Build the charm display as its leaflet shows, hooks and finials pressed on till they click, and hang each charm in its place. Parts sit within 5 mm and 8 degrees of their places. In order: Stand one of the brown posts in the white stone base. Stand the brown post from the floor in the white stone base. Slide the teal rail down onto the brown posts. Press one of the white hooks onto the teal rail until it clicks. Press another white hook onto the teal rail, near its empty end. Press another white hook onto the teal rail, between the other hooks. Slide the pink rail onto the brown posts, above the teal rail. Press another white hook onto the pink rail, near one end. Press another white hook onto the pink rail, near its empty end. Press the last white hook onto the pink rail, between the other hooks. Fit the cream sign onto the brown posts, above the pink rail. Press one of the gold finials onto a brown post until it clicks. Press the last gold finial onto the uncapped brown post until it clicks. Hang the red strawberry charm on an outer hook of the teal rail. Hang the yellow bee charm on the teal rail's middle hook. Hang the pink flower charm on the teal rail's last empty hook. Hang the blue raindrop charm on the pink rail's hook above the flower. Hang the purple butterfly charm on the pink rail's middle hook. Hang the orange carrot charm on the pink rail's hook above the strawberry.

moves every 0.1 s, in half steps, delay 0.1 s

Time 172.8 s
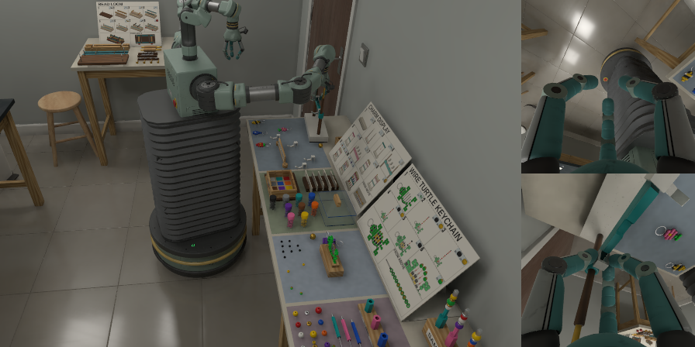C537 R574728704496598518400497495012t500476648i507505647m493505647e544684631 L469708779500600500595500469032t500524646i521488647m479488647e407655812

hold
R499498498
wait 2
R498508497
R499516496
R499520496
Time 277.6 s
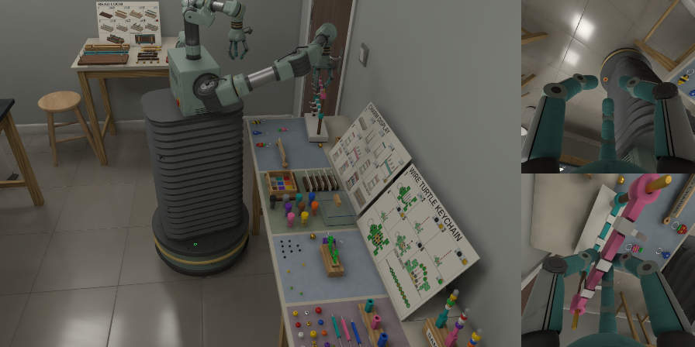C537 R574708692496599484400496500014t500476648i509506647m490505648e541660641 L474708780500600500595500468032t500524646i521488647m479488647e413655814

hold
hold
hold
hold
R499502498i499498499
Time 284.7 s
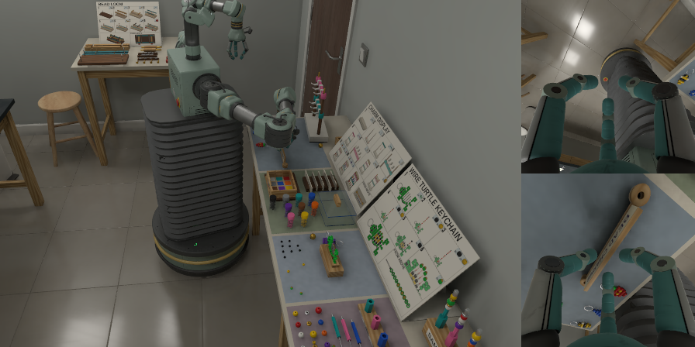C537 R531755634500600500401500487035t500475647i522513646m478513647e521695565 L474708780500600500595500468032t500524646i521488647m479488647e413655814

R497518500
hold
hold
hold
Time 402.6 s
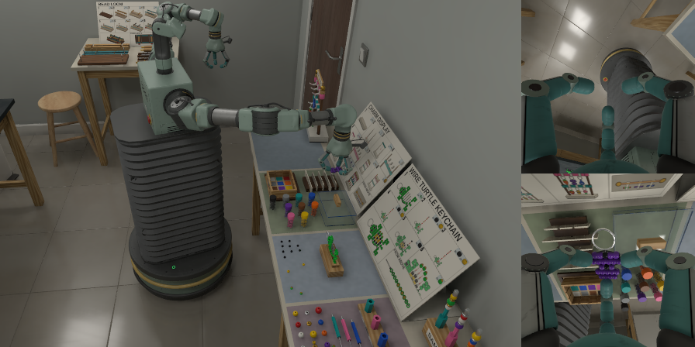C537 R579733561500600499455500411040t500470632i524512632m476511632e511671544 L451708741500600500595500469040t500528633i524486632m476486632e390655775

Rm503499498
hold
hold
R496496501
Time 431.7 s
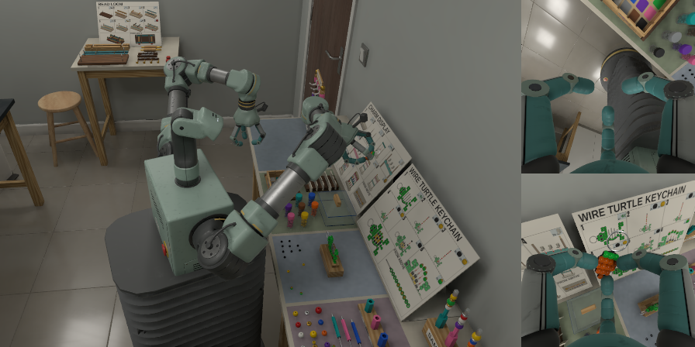C537 R592688528579557479451540422026t500477632i518510632m482509632e541640471 L491708576500600500596500473040t500528633i524486632m476486632e428655606

B521566512
B521566513
B520563512
B519560511
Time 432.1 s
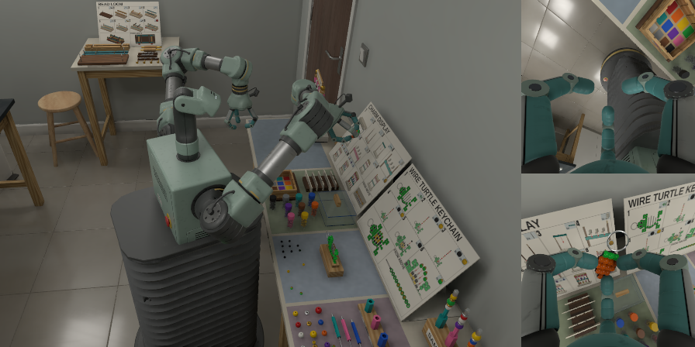C537 R586688561580557482454540421026t500477632i518510632m482509632e538640502 L484708605500600500597500477040t500528633i524486632m476486632e420655633

R500496493500500500500 B517555510
B516549510
B514542508
B511535507
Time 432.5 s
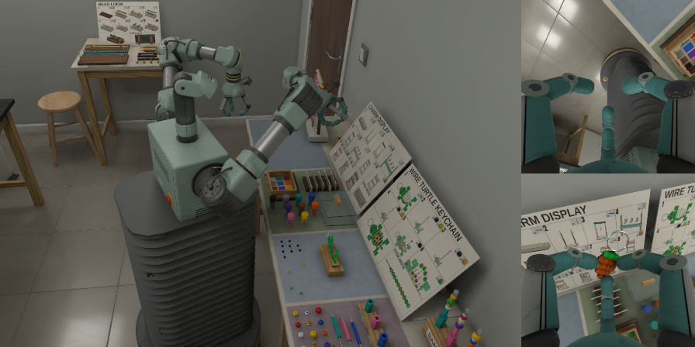C537 R581688583581557483456539419026t500477632i518510632m482509632e535640520 L478708625500600499598500479040t500528633i524486632m476486632e414655649

B508526505
B506517503
hold
B502506501
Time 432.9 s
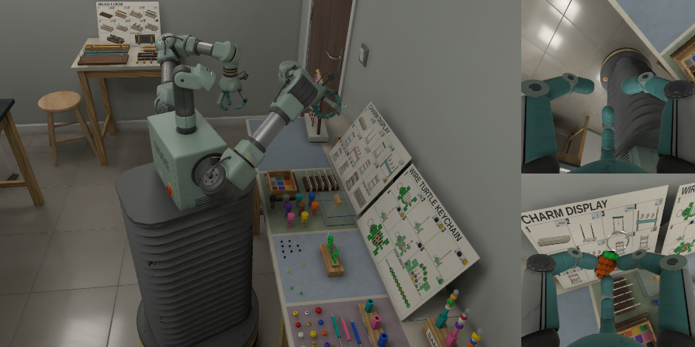C537 R579688595581557484457539419026t500477632i518510632m482509632e533640534 L475708636500600499598500480040t500528633i524486632m476486632e410654661

B504510503
B509520504
B514529506
B518539508
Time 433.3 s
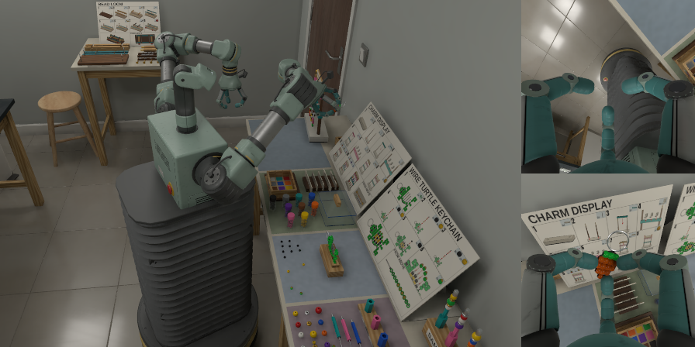C537 R578687602581557486457540419026t500477632i518510632m482509632e532640543 L473708642500600500598500481040t500528633i524486632m476486632e408655668

B521546509
B523552510
B525557511
B527561512
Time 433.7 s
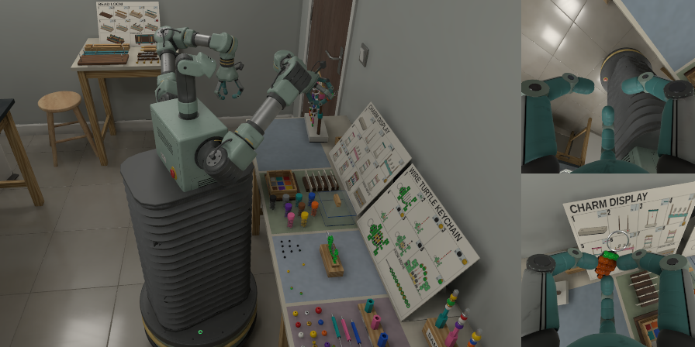C537 R574688626581557487459539417026t500477632i518510632m482509632e530640561 L469708663500600500599500484040t500528633i524486632m476486632e404655683

B529564513
B529566514
B529566513
B528563513
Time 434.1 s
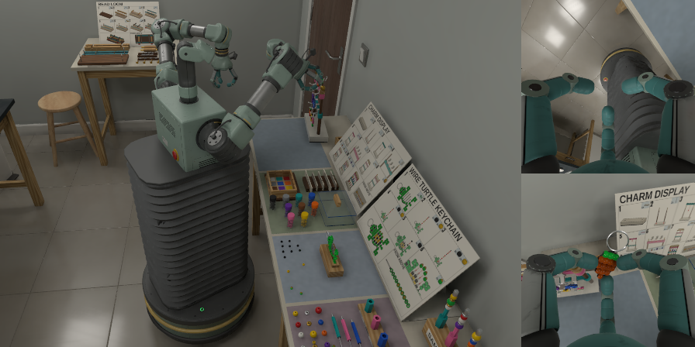C537 R567688663582557490463539416026t500477632i518510632m482509632e525640599 L460709696500600499599500488040t500528633i524486632m476486632e393655716

B527560512
B525556511
B523551510
B520544509
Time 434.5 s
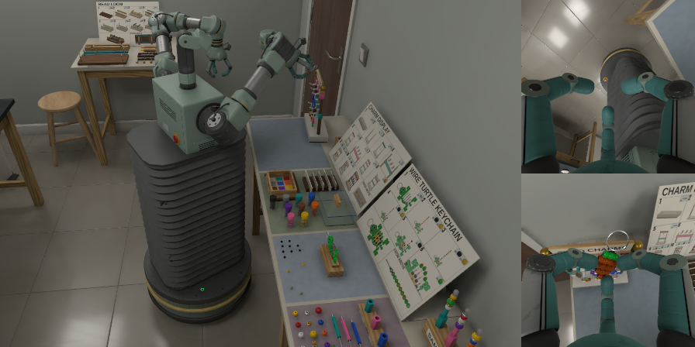C537 R560688692582557493466539415026t500477632i518510632m482509632e521640626 L452708721500600500600500491040t500528633i524486632m476486632e385655739

B517537508
B513528506
B509519504
B504509502
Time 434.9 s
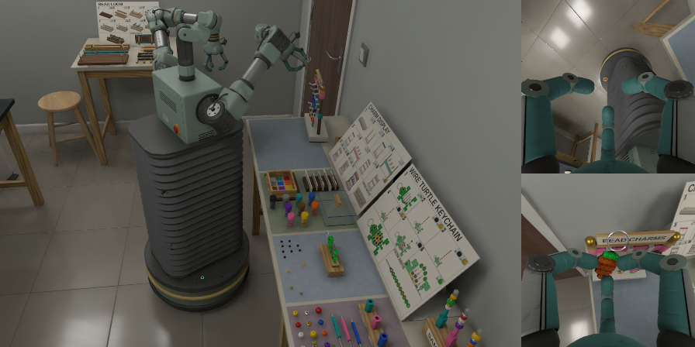C537 R556688707582557494467539414026t500477632i518510632m482509632e519640639 L448709734500600499600500493040t500528633i524486632m476486632e381654750

Rm502499499
hold
hold
hold
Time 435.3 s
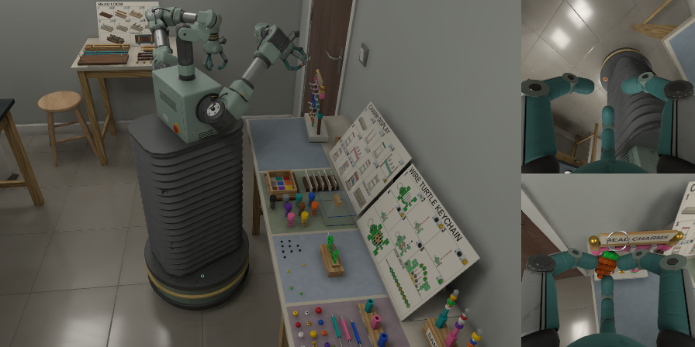C537 R556688707582557495467540414026t500477632i518510632m482509632e518640642 L448708734500600500600500493040t500528633i524486632m476486632e380654752

hold
hold
hold
hold
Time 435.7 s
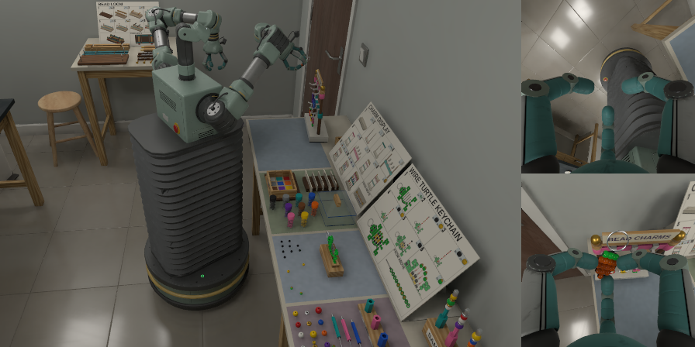C537 R556688708582557495467539414026t500477632i518510632m482509632e518640642 L447708735500600499600500493040t500528633i524486632m476486632e380655753

hold
hold
hold
R494520495
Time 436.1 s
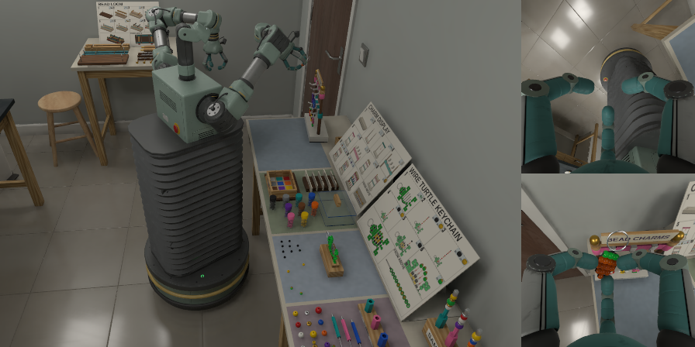C537 R556688708582557495467539414026t500477632i518510632m482509632e518640642 L448708735500600500600500493040t500528633i524486632m476486632e380655752

R487544492497500500500
R477572490496502501500
R470590490494502499500
R467598490494502499500
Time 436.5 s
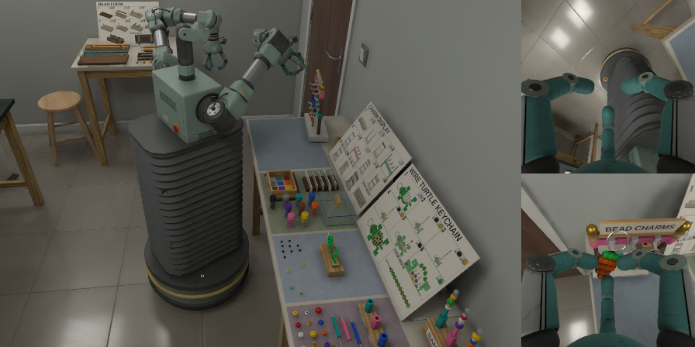C537 R553698707582557493467538414026t500477632i518510632m482509632e519644645 L448708735500600500600500493040t500528633i524486632m476486632e380655752

R470598490494502499500
R487584490496502501500
R504568492
R524550495498502501500
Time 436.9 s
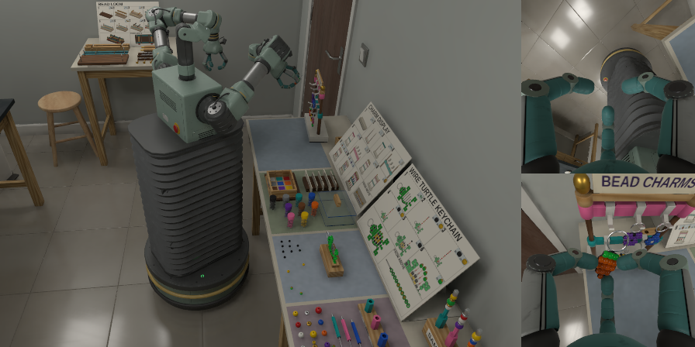C537 R550712706582556491466535413026t500477632i518510632m482509632e519650649 L448708735500600500600500493040t500528633i524486632m476486632e380655752

R535534496
R529520496
hold
hold
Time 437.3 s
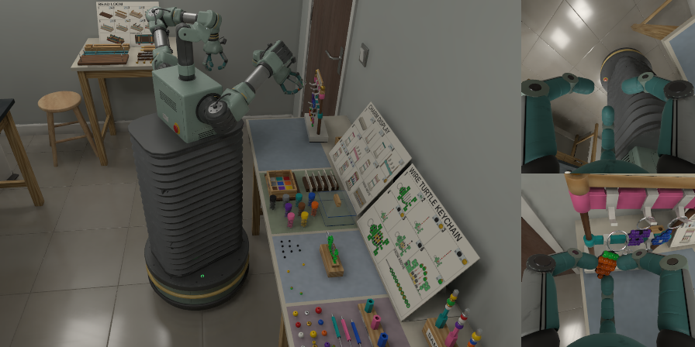C537 R555718706582556490465535413026t500477632i518510632m482509632e522655649 L448708735500600500600500493040t500528633i524486632m476486632e380655752

R500496497
hold
hold
R505498496
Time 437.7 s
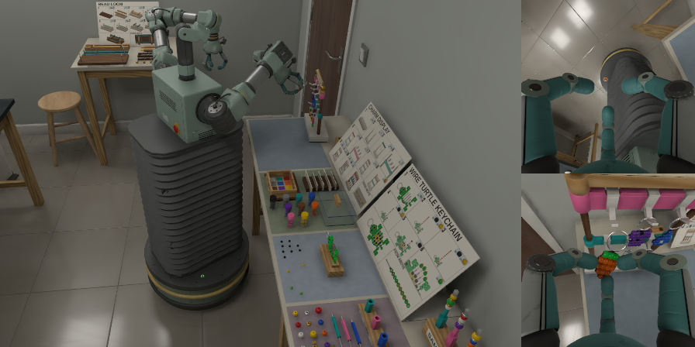C537 R555718706582556490465535413026t500477632i518510632m482509632e522655649 L447708735500600500600500493040t500528633i524486632m476486632e380655752

R510500497
R518500497
R523500498
R526498498
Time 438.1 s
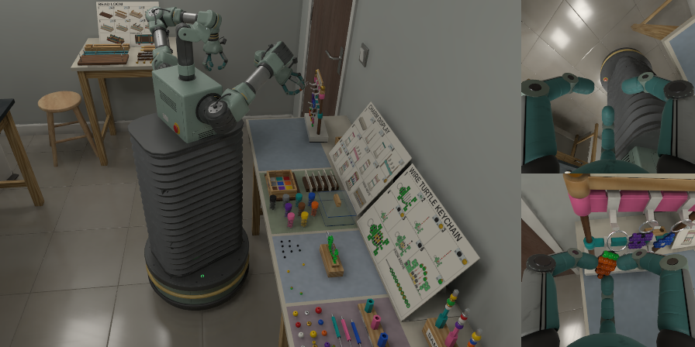C537 R557718706582556490465535413026t500477632i518510632m482509632e523656649 L448708735500600500600500493040t500528633i524486632m476486632e380655752

R526498498
R520498497500498500500
hold
R505502496
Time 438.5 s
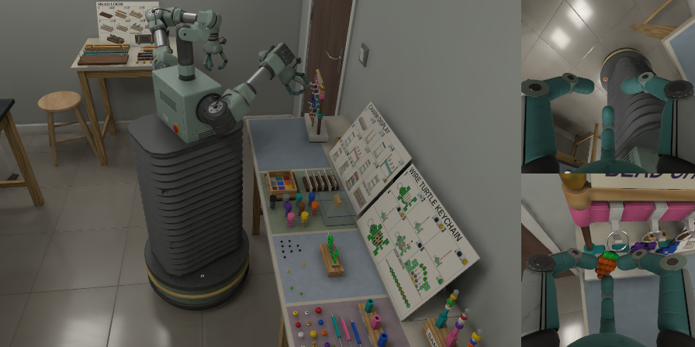C537 R561719706582556490466535413026t500477632i518510632m482509632e525657648 L448708735500600500600500493040t500528633i524486632m476486632e380655752

R503504498
R505508496
R506508498
R506508498
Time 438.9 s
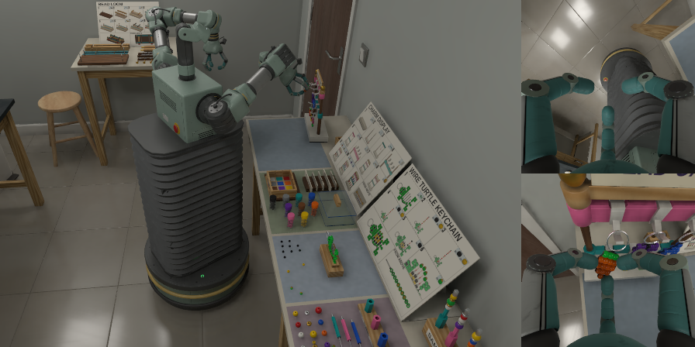C537 R562720706582556490466535413026t500477632i518510632m482509632e525658648 L448708735500600500600500493040t500528633i524486632m476486632e380655752

R506506498
hold
hold
hold
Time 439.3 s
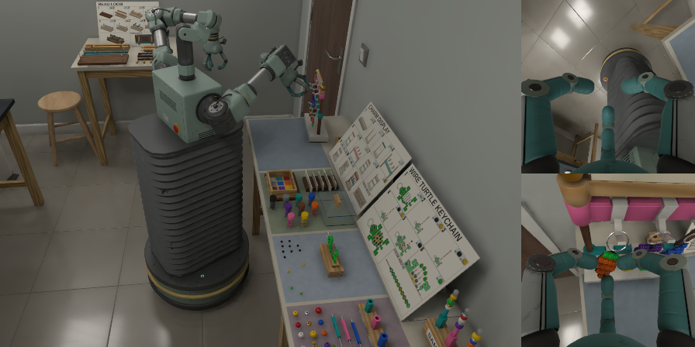C537 R563721707582556490466535413026t500477632i518510632m482509632e526659648 L448708735500600500600500493040t500528633i524486632m476486632e380655752

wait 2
R501500494
hold
Rm501499499
R501498494i498497499m500499500
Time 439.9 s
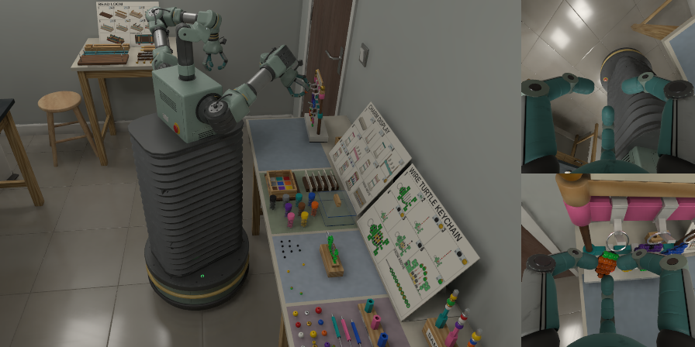C537 R563721706582556490466535413026t500477632i518510632m482509632e526659648 L448708735500600500600500493040t500528633i524486632m476486632e380655752

Rt500502499i498498499m501501499
hold
hold
Ri499498499
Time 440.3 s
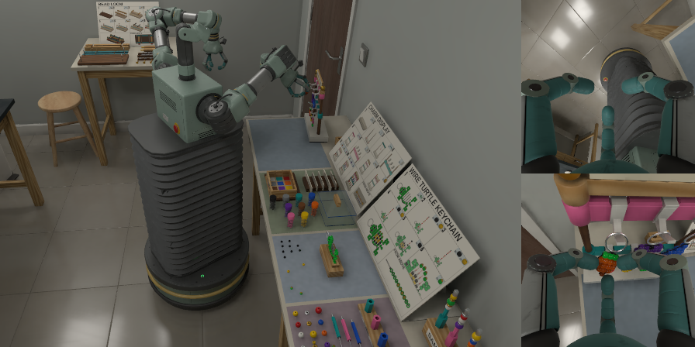C537 R563721706582556490466535413025t500478632i518510632m484509631e526659648 L448708735500600500600500493040t500528633i524486632m476486632e380655752

Rt500501500i500499500
Rt500499500i501500500m499500500
Rt500497500i502501500m497501501
Rt500496500i503502500m496502501
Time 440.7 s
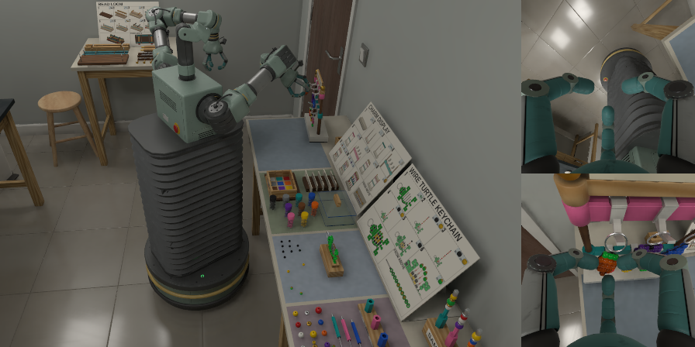C537 R563721706582556490466535413025t500478632i518510632m484509631e526659648 L448708735500600500600500493040t500528633i524486632m476486632e380655752

Rt500491501i509505500m490506501
hold
Rm493504501
hold
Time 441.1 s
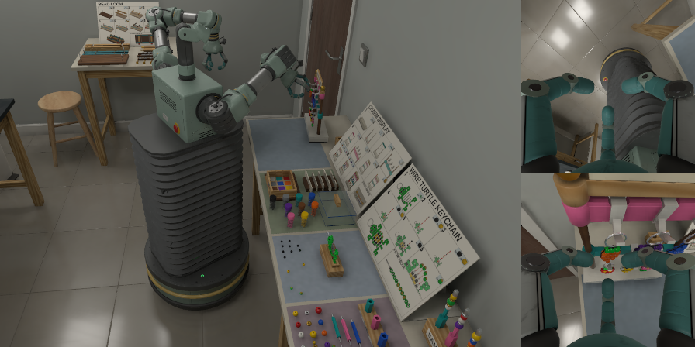C537 R563721706582556490466535413044t500469633i526515632m475514632e526659648 L448708735500600500600500493040t500528633i524486632m476486632e380655752

Rt500500499i501501500
hold
hold
hold
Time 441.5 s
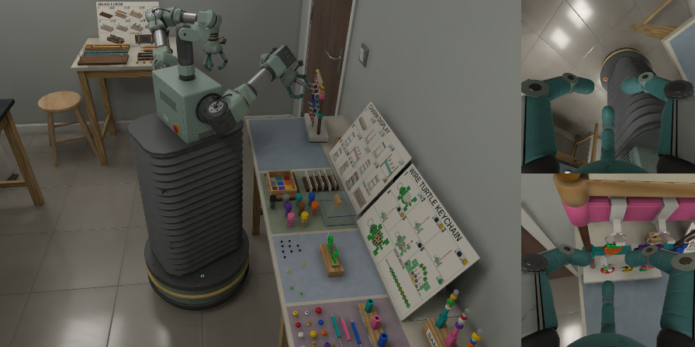C537 R563721706582556490466535413047t500468632i528516632m473516633e526659648 L448708735500600500600500493040t500528633i524486632m476486632e380655752

hold
hold
hold
hold
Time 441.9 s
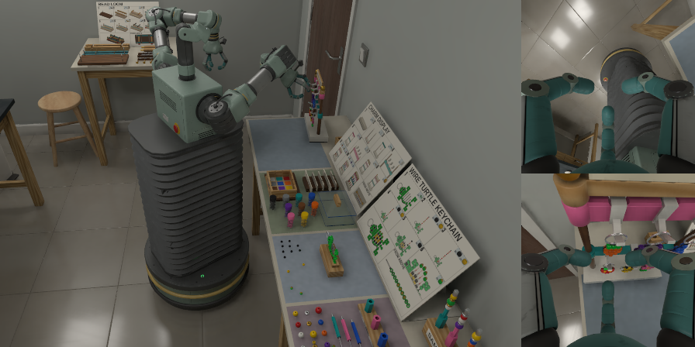C537 R563721706582556490466535413047t500468632i528516632m473516633e526659648 L448708735500600500600500493040t500528633i524486632m476486632e380655752

hold
hold
hold
hold
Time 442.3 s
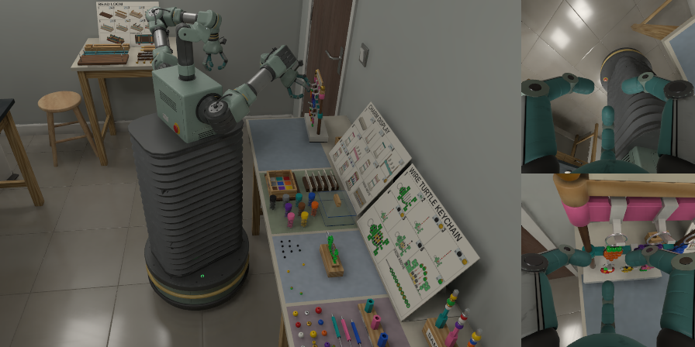C537 R563721706582556490466535413047t500468632i528516632m473516633e526659648 L448708735500600500600500493040t500528633i524486632m476486632e380655752

hold
hold
R482486499
R466474501
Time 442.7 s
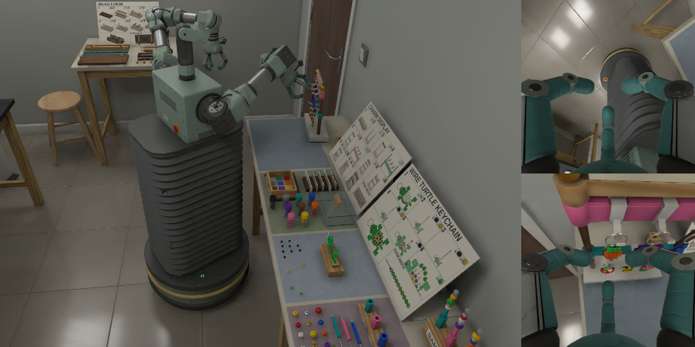C537 R563721706582556490466535413047t500468632i528516632m473516633e526659648 L448708735500600500600500493040t500528633i524486632m476486632e380655752

R451464502500500497500
R450458500501498494500
R463452488503496490500
R482440476505494486500e494460479
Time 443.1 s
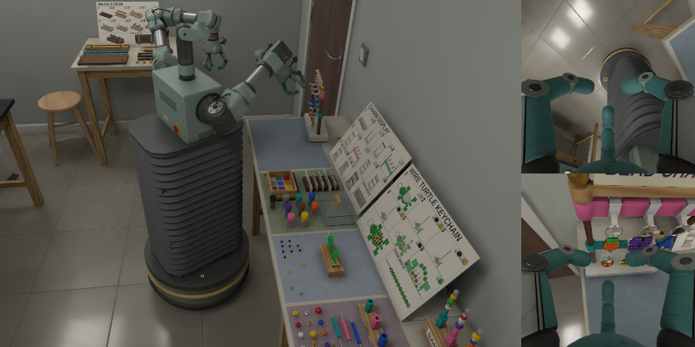C537 R556716707583555491467535412047t500468632i528516632m473516633e522655649 L447708735500600500600500493040t500528633i524486632m476486632e380655752

R512430456507490480500
R536426445508488474500
R557438450508488474500
R565458464506492478500
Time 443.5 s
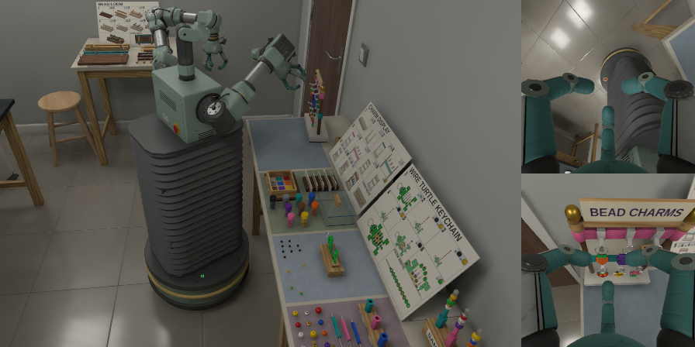C537 R560703699590543499479543413047t500468632i528516632m473516633e524644640 L448708735500600500600500493040t500528633i524486632m476486632e380655752

R561478482505496486500
R554490492502498493500
R540496497
R532498496
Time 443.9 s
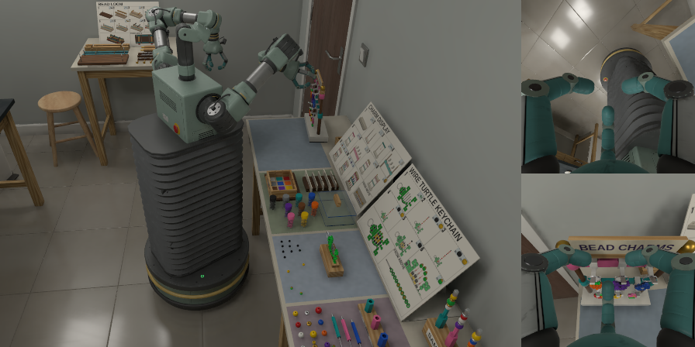C537 R569701698593538502483546413047t500468632i528516632m473516633e528644636 L448708735500600500600500493040t500528633i524486632m476486632e380655752

R524498495
R522496496
R520496497
R520496497
